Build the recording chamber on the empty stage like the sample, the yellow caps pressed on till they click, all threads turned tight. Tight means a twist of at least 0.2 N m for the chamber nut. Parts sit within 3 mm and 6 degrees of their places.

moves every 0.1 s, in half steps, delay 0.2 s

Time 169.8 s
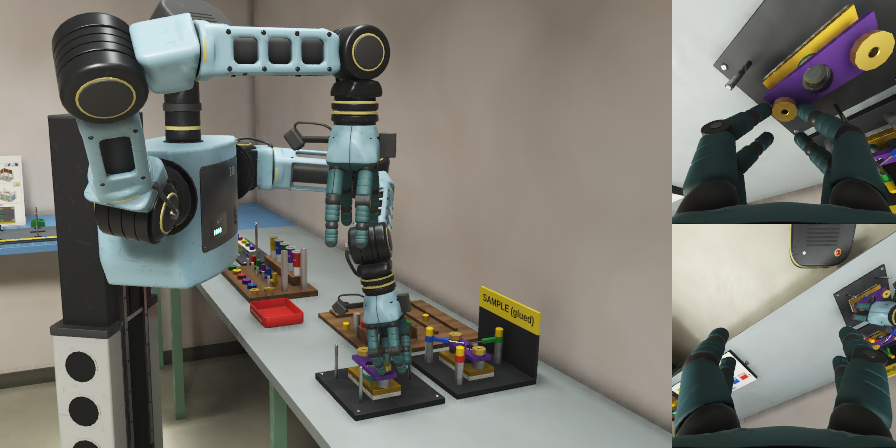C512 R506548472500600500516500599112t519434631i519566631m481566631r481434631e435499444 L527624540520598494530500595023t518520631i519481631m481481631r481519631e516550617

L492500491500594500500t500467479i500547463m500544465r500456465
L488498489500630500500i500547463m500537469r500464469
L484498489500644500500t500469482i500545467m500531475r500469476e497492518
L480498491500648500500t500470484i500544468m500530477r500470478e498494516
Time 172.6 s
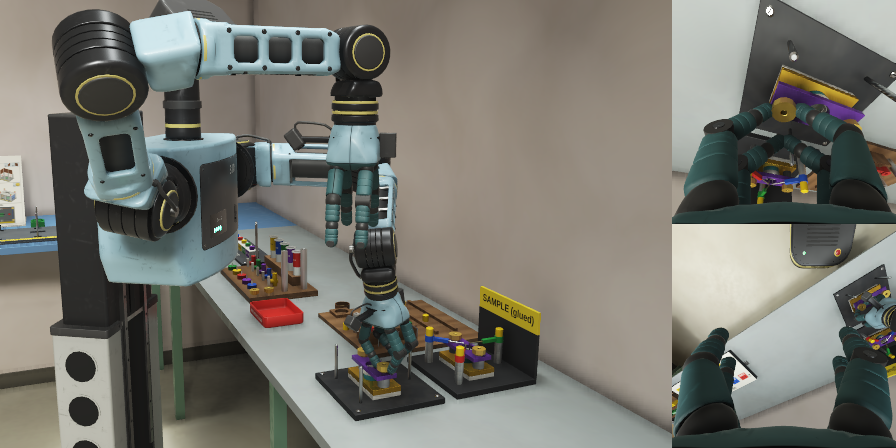C512 R506548472500600500516500599112t519434631i519566631m481566631r481434631e435498443 L526625544516598513439500579018t519517630i519483631m481495626r481505626e517544609

L498496497500532500500
hold
hold
L498498501
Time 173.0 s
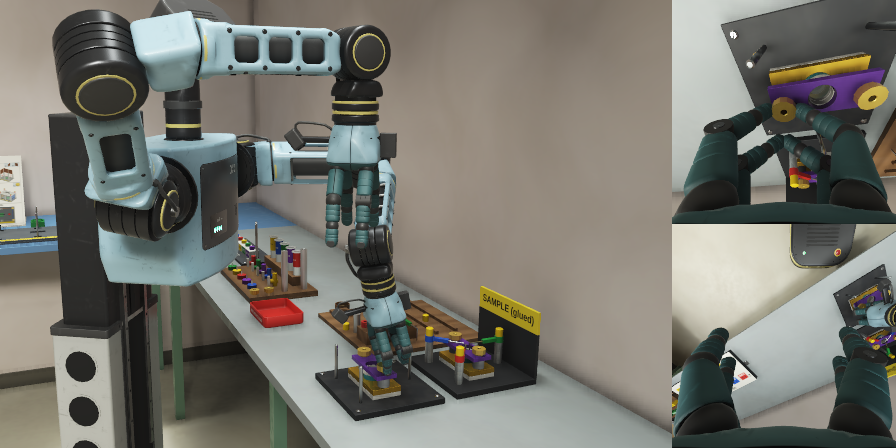C512 R506548472500600500516500599112t519434631i519566631m481566631r481434631e435498443 L527625542521598504481500598018t519517630i519483631m481495626r481505626e517543611

hold
Lt499486495i501523490m500515492r500486492
L497498502500498500500t499500500i500500501m500499500r500499500
L496494505500470500500t500502500i500498500m500498500r500502500
L494490509500426500500t501503500i500497500m500497500r500503500
L490486514498384501500i500498499
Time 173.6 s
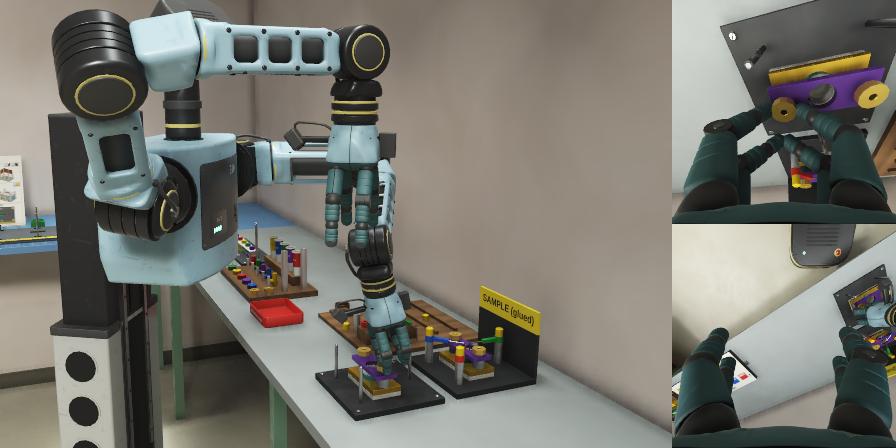C512 R506548472500600500516500599112t519434631i519566631m481566631r481434631e435498443 L527625542521598504482500598020t519518630i519482631m481494627r481506627e517543611

Re503502501 L487480513500362500500e500504478
L483478511500354500500e499500479
L483480506500352500500t499499500m500493502r500507502e500506481
L482484505500352500500t499500500m500490503r500510503e502512492
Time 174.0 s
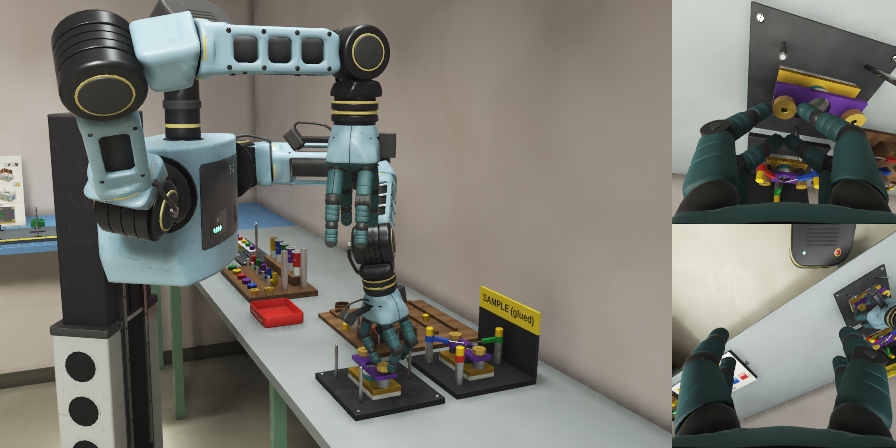C512 R506548472500600500516500599112t519434631i519566631m481566631r481434631e435498443 L526623544515598513434500575025t520521630i519479631m481492627r481508627e517544609

L483492504500352500500m500489503r500511503e501514497
L482496502500352500500m500492502
L484500498500352500500t500501501r500505502
L487498494500352500500m500497501
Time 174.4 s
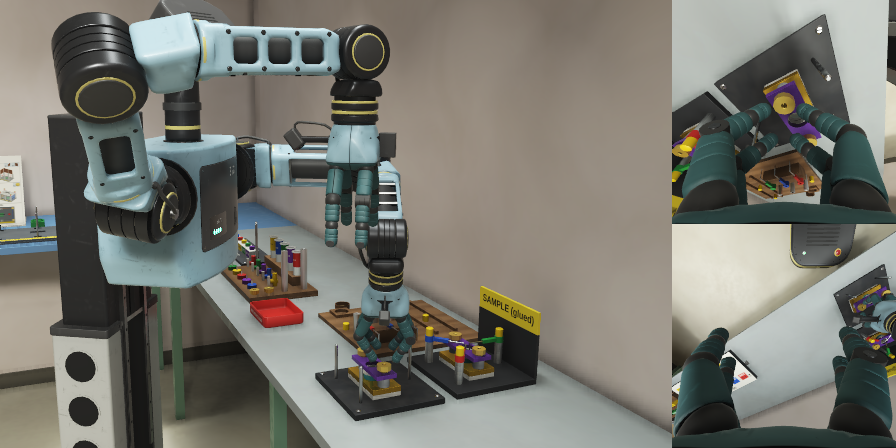C512 R506548472500600500516500599112t519434631i519566631m481566631r481434631e435498443 L523620545500598520400500500025t519521630i519479631m481484629r481516629e517545607

L487500491500352500500r500502501
L489500490500352500500
L492498488501352502500
L497498488500352500500
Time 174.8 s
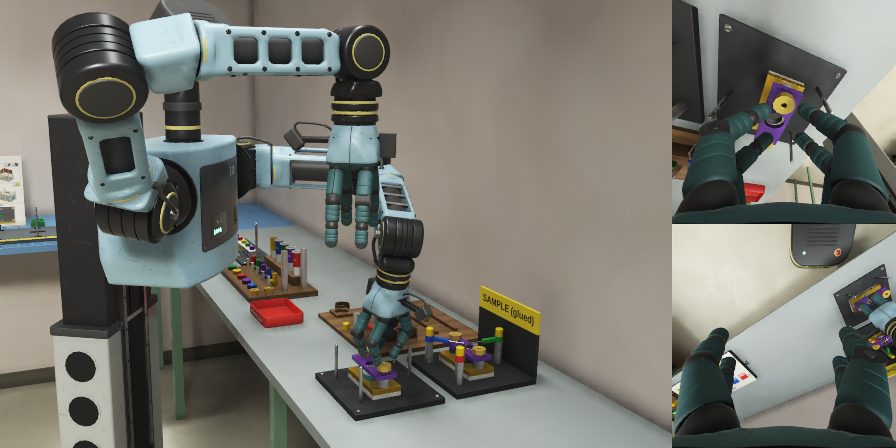C512 R506548472500600500516500599112t519434631i519566631m481566631r481434631e435498443 L520620543485598513435500424026t519522631i519479631m481480631r481521631e517547610

L499498487498352501500e498496534
L501500487498352501500
L505500490498352501500
L509498492500352500500
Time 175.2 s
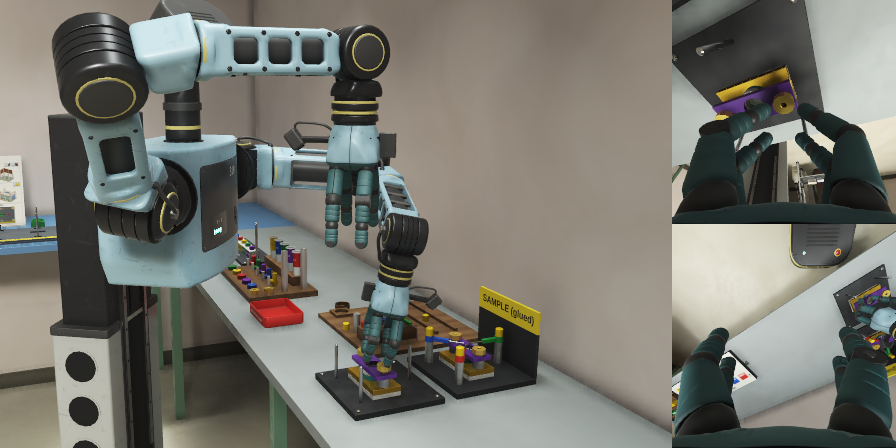C512 R506548472500600500516500599112t519434631i519566631m481566631r481434631e435499443 L519620541480598497514500401026t519522631i519479631m481479631r481521631e516548616

L510498494500352500500
L511500495498352501500
L512500497498352501500
L513504499498352501500e501486497
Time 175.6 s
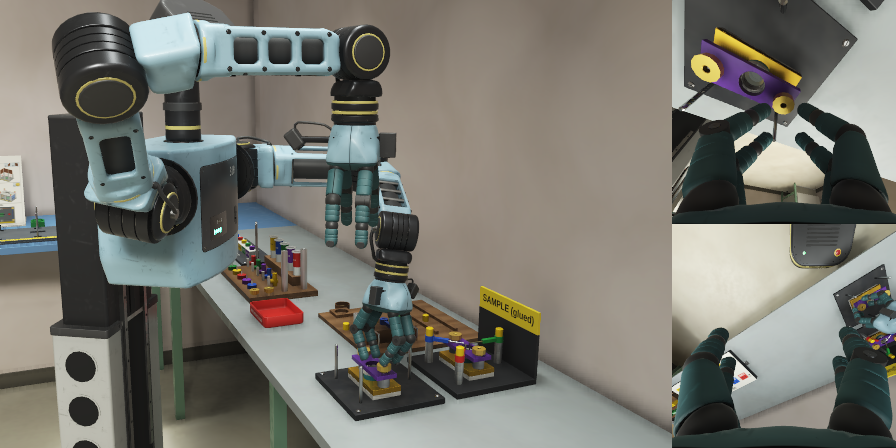C512 R506548472500600500516500599112t519434631i519566631m481566631r481434631e435499443 L521620538490598483584499446026t519522631i519479631m481479631r481521631e516546621

L516510502498352501500
L515518505498352501500
L514520507498350501500
L512518511500362500500
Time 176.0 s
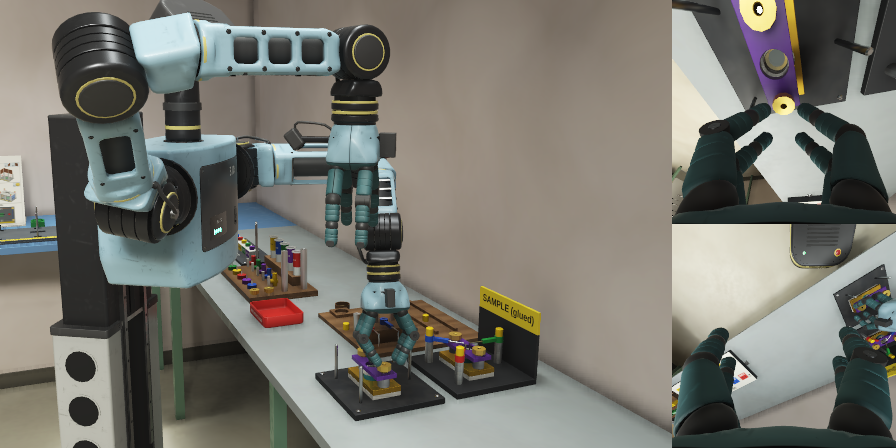C512 R506548472500600500516500599112t519434631i519566631m481566631r481434631e435498443 L524621538506598480596500527026t519522631i519479631m481479631r481521631e516544622

L506514510500384500500
L504506509500416500500e498548494
L502502506500452500500e497548499
hold
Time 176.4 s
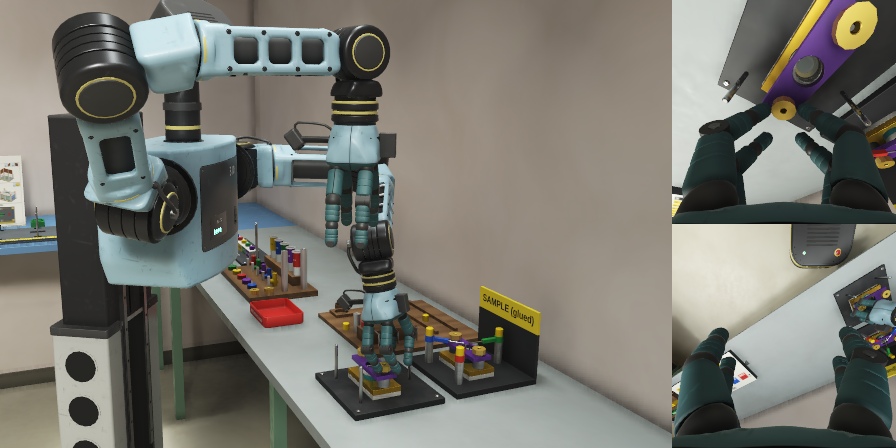C512 R506548472500600500516500599112t519434631i519566631m481566631r481434631e435498443 L526624539518598490548500588027t519522631i519479631m481479631r481521631e516547618

hold
L499500503
hold
hold
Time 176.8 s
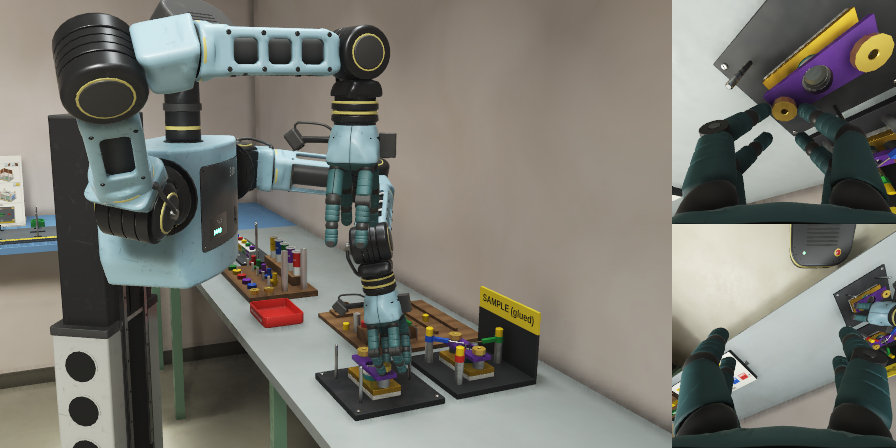C512 R506548472500600500516500599112t519434631i519566631m481566631r481434631e435499443 L527624540520598494528500596027t519522631i519479631m481479631r481521631e516553618

hold
Lt500494500i500504500m500504500r500495500
hold
L497498502499502498500i500504500m500504500r500495500
L496498500499512498500t500492497i500510497m500509497r500490497
L494500494500550500500t500478489i500532484m500530484r500470484
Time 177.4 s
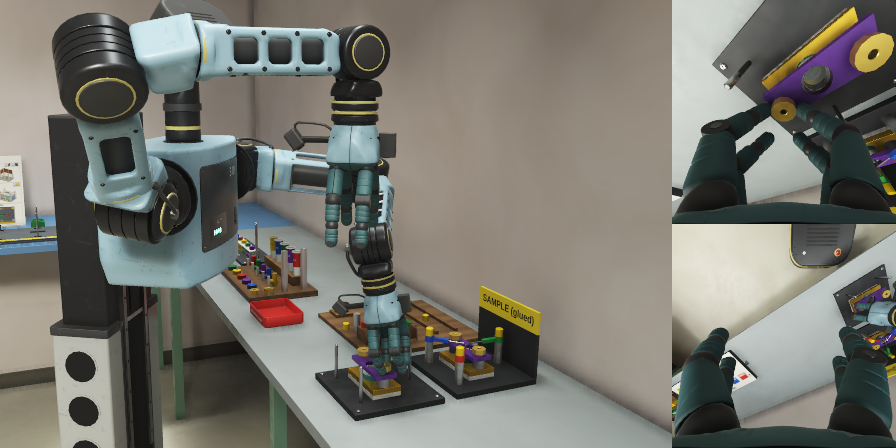C512 R506548472500600500516500599112t519434631i519566631m481566631r481434631e435499443 L527624540520598494528500596022t519519632i519480631m481482631r481518631e516553618

L491500489500596500500t500467480i500545468m500542469r500458469
L487498487500628500500t500470483i500542472m500532477r500468476
L484498489500644500500t500474486i500538476m500524484r500476483e498488523
L480498491500648500500t500475487i500536478m500522486r500478485e499490513
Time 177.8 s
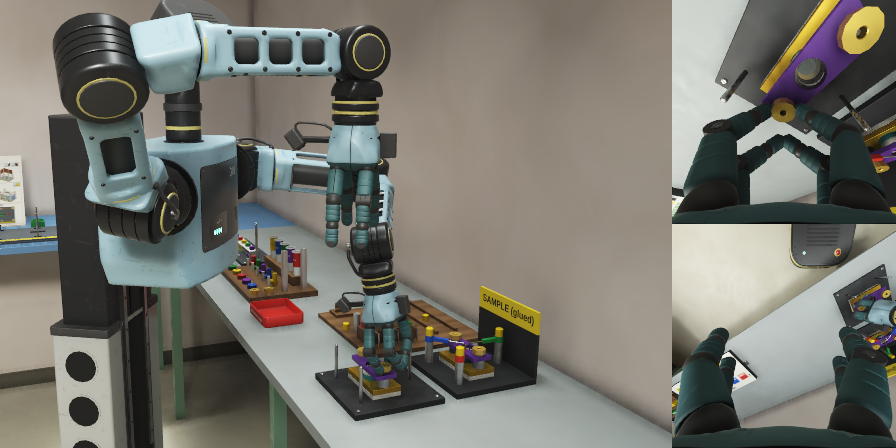C512 R506548472500600500516500599112t519434631i519566631m481566631r481434631e435499443 L526625539517598488558500582018t519516630i519482631m481495626r481504626e516552619

L478498495500648500500t500476488i500535479m500521487r500479486e499492510
L478498500500648500500t500477489i500535480m500520488r500480487
L479498504498648501500i500534480r500481487
L479498509498650501500i500534481m500519488r500481488
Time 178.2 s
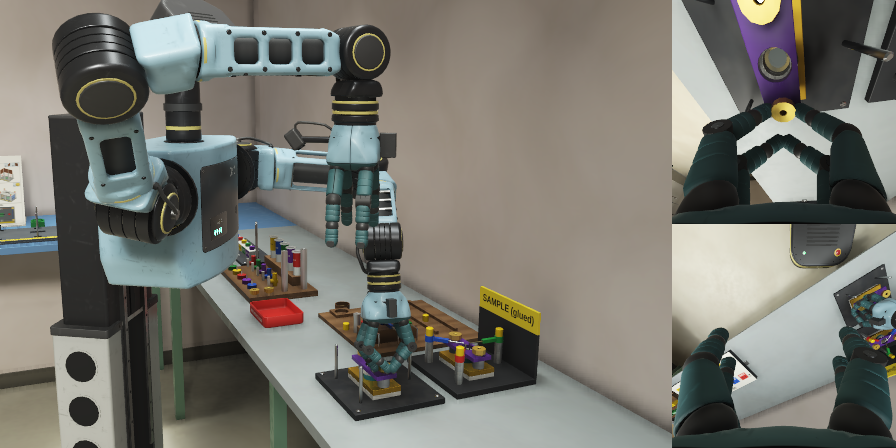C512 R506548472500600500516500599112t519434631i519566631m481566631r481434631e435499443 L523625537503598480599500511018t519516630i519482631m481494626r481505626e516551622

L481498512498650501500t499478489i500533481
L484498515499650498500r500482488
L486498519499648498500
L490498521499648498500
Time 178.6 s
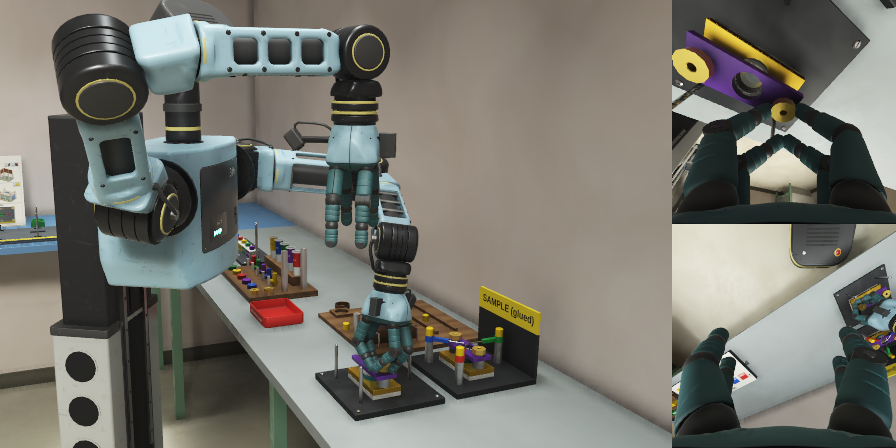C512 R506548471500600500516500599112t519434631i519566631m481566631r481434631e435499443 L520625538486598485573500432018t519517630i519482631m481494626r481505626e516552620

L494498520500648500500
L500498522500648500500t501476489i500534480m500520487r500480487
L503498519500648500500e502486463
L507498519500648500500t500476488i500535479m500521486r500479486
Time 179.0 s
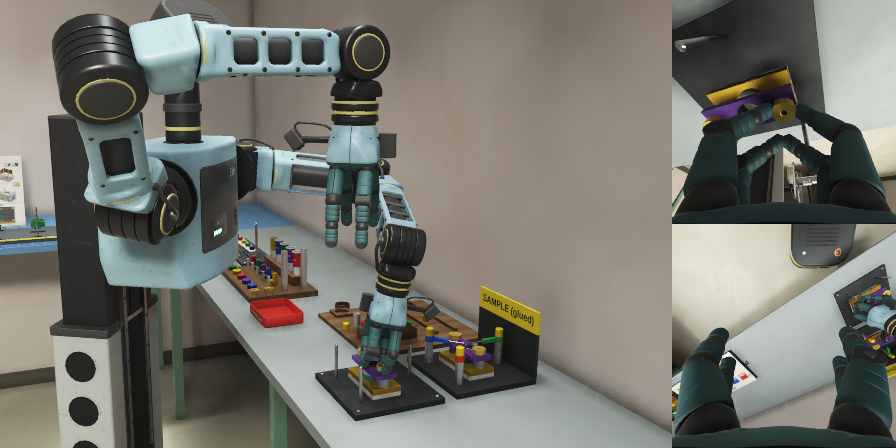C512 R506548471500600500516500599112t519434631i519566631m481566631r481434631e435499444 L518625541479598501497500400018t518517630i519482631m481494626r481505626e516553615

L511498517500648500500
L514498515500648500500
L516498511499648498500
L517496508499648498500
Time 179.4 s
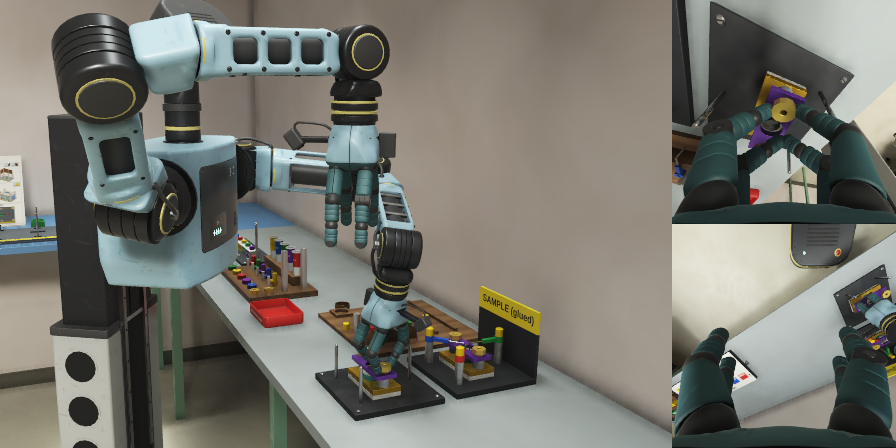C512 R506548472500600500516500599112t519434631i519566631m481566631r481434631e435499444 L520625544487598516423500436018t518517630i519482631m481494626r481505626e517551609

L518496503499648498500
L518498498500648500500
L517498494500648500500
L515498490500648500500
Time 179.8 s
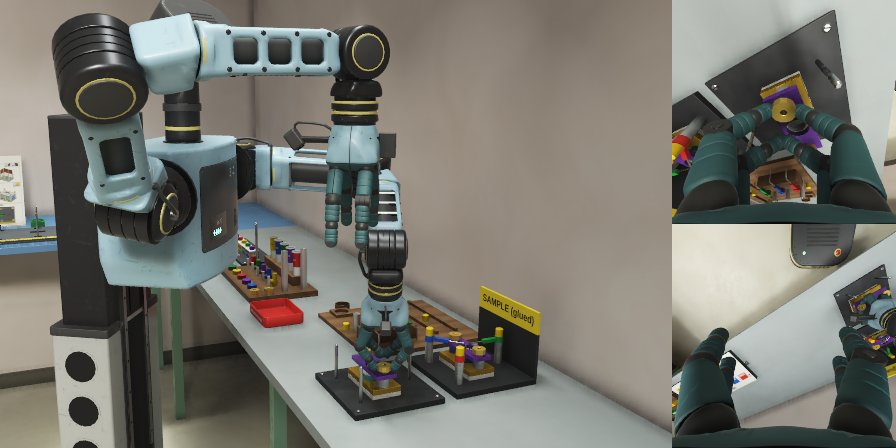C512 R506548472500600500516500599112t519434631i519566631m481566631r481434631e435499444 L523625545504598520401500517018t518517630i519482630m481494626r481505626e517548608

L511496488500646500500
L509496487500628500500
L504496488500602500500e500484514
L500496493500564500500e500486507
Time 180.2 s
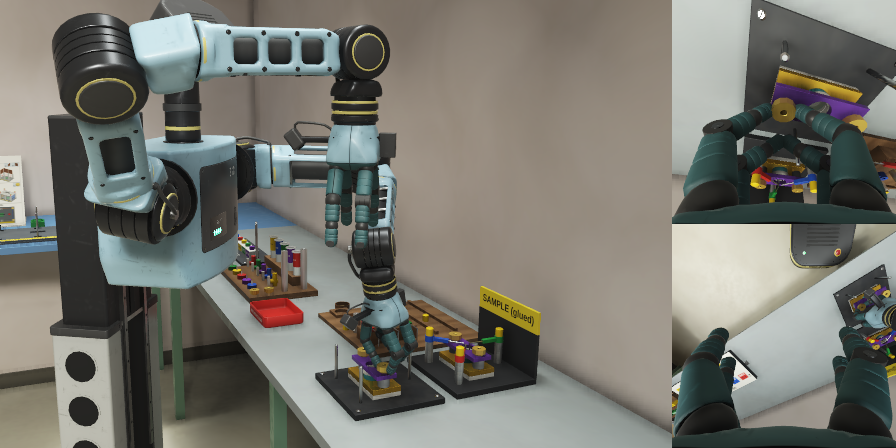C512 R506548472500600500516500599112t519434631i519566631m481566631r481434631e435499444 L526625544518598511447500585018t518517630i519482631m481494626r481505626e517546609

hold
hold
L498498501
hold
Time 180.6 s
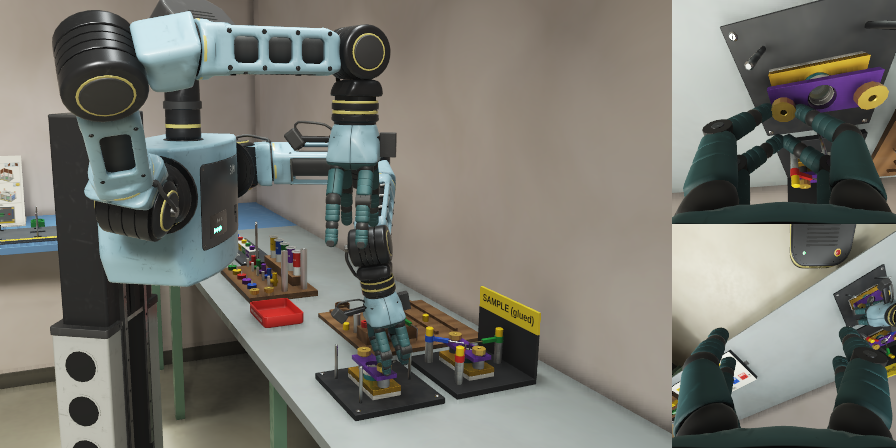C512 R506548472500600500516500599112t519434631i519566631m481566631r481434631e435498443 L527625542521598504482500598018t518517630i519482630m481494626r481505626e517543611

hold
L498496501500498500500t500487495i500520492m500511494r500489494
L497496502500488500500t500501500i500501500m500499500r500499500
L494492506500450500500t500502500i500498500m500498500r500502500
L491488513500406500500t500503500i500496500m500497500r500504500
L488482515500372500500m500498500
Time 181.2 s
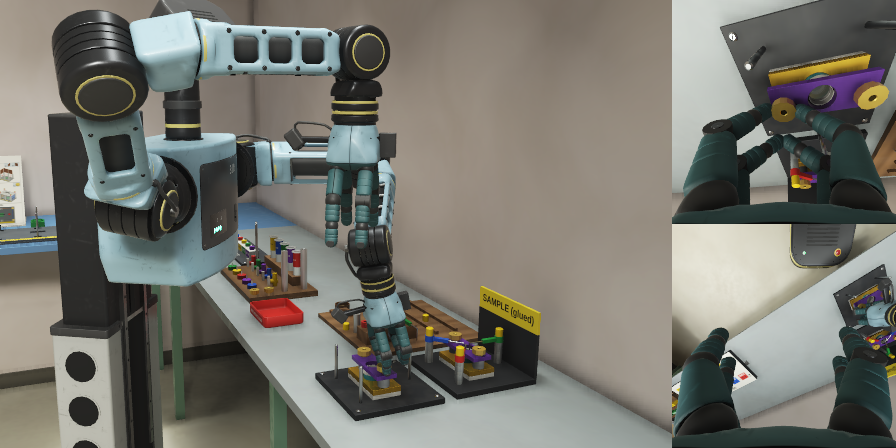C512 R506548472500600500516500599112t519434631i519566631m481566631r481434631e435498443 L527625542521598504480500598020t518518631i519482631m481494626r481505627e517543611

L484478512500358500500r500502500
L484480508500354500500i500501500m500495501r500506501
L483482506500352500500i500501500m500492503r500509503
L483488504500352500500m500491503r500510503
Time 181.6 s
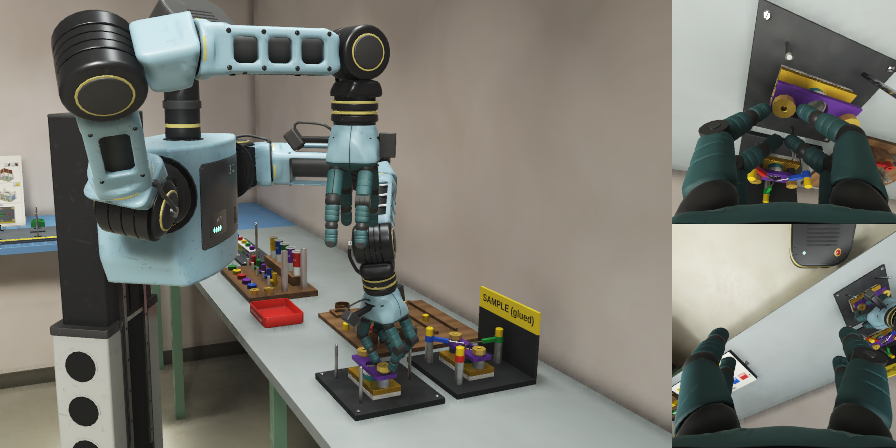C512 R506548472500600500516500599112t519434631i519566631m481566631r481434631e435498443 L525622544514598515427500568026t518521631i519478631m481491627r481509627e517544609

L482494502500352500500t500501500m500492503r500508503
L483498499500354500500m500494502r500506502e500514507
L484500498500354500500i500499500e500510512
L487498494500354500500
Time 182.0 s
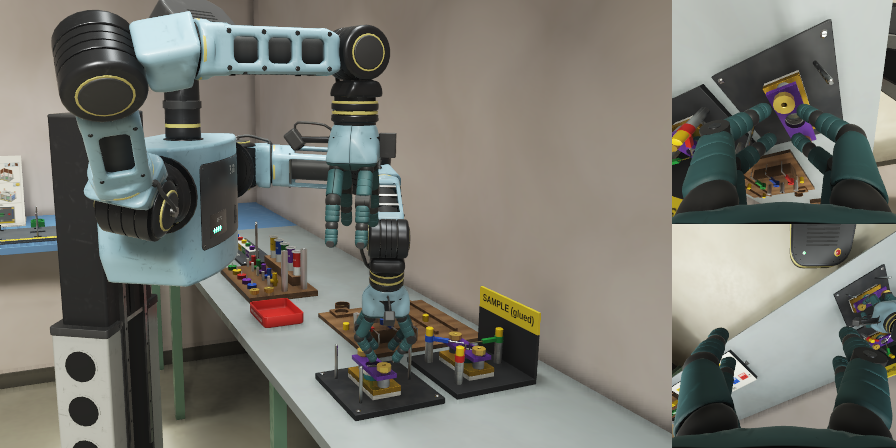C512 R506548472500600500516500599112t519434631i519566631m481566631r481434631e435498443 L522620545498598520400500490026t518521631i519479631m481483630r481518630e517547607

L489498490500352500500
L491500489500352500500
L495500489500354500500m500499500
L497498488500354500500
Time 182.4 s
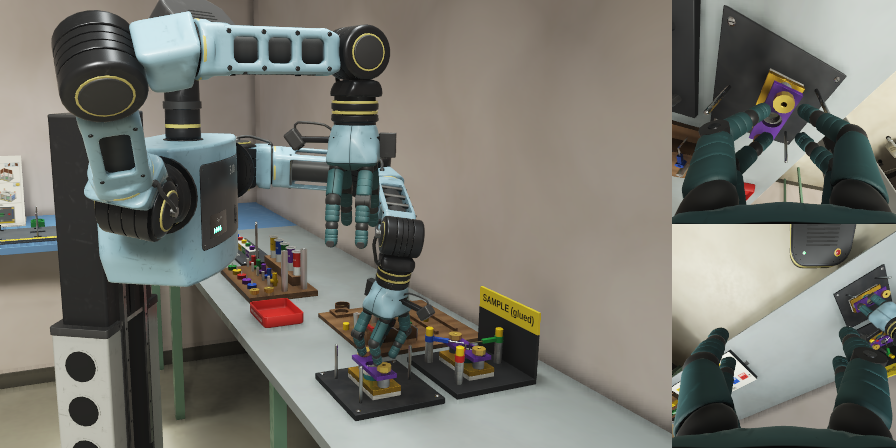C512 R506548472500600500516500599112t519434631i519566631m481566631r481434631e435498443 L520620543483598512441500419027t518522631i519478631m481479631r481521631e517548610

L501498487498354501500e498498537
L504498488498352501500
L505500490498352501500
L508498490500352500500
